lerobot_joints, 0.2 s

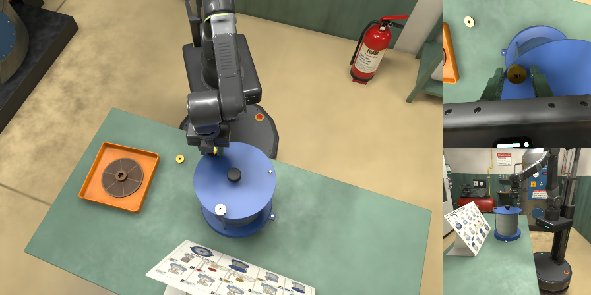R joints 5 21 98 0 61 11, 449 -101 244, 0 0 -100, 29 96 0, 41. Torso joints 466. Base. Camera 917 -111 1170, -45 4 -89, 20 98 -6
{"j1.pos": 5.4, "j2.pos": 20.8, "j3.pos": 98.4, "j4.pos": 0.2, "j5.pos": 60.7, "j6.pos": 11.3, "grip.pos": 37, "t1.pos": 466.3, "forward.pos": 0.0, "left.pos": 0.0, "turn_left.pos": 0.0}

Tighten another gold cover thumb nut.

{"j1.pos": 5.4, "j2.pos": 20.7, "j3.pos": 98.4, "j4.pos": 0.2, "j5.pos": 60.9, "j6.pos": -18.5, "grip.pos": 37, "t1.pos": 466.3, "forward.pos": 0.1, "left.pos": -0.1, "turn_left.pos": 0.0}
